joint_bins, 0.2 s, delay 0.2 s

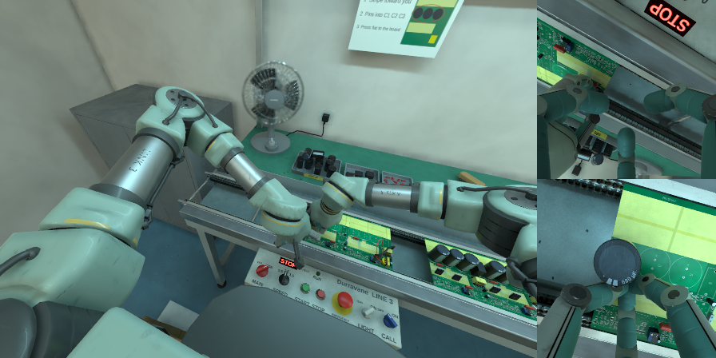R joints 87 10 -110 88 -127 70 -9, 545 55 94, 26 10 -96, -23 -96 -16, 0, tips 0 -4 146, 4 4 146, -5 3 146. L joints 99 24 -122 131 -156 84 -118, 449 110 150, 46 -9 -88, -74 50 -44, 36, tips 0 26 133, 23 -13 132, -22 -13 133. Torso joints 355. Base. Head 22 42. Camera 103 75 669, 69 26 -68, 38 -93 3

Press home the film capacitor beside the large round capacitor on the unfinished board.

130 129 129 130 129 129 128 112 128 128 128 128 128 128 128 128 128 128 128 128 128 128 128 128 65 128 128 128 128 128 128 128 128 128 128 128 128 128 128 128
